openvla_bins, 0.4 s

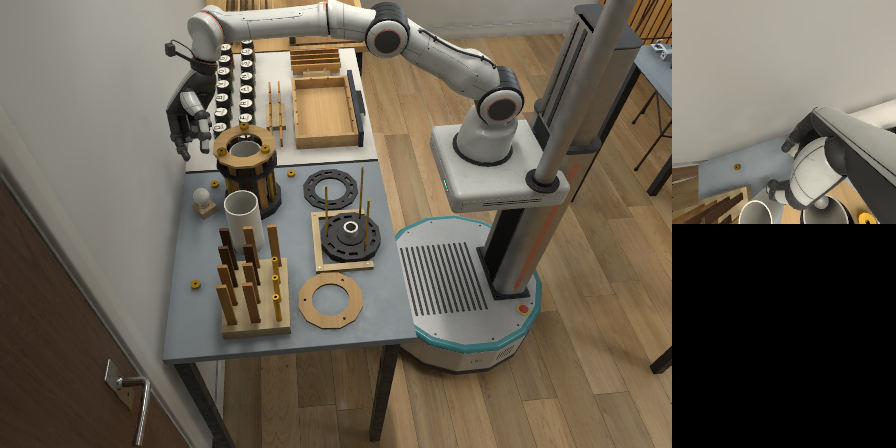R -354 -186 1299, 21 98 4, -74 13 65, 36, tips 21 26 177, 21 107 178, 9 62 106, -14 57 94, -30 55 85. Base. Camera 1950, 0 -64 -77

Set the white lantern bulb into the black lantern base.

110 162 182 121 135 130 67 128 128 128 128 128 128 128 128 128 128 128 128 128 128 128 128 128 128
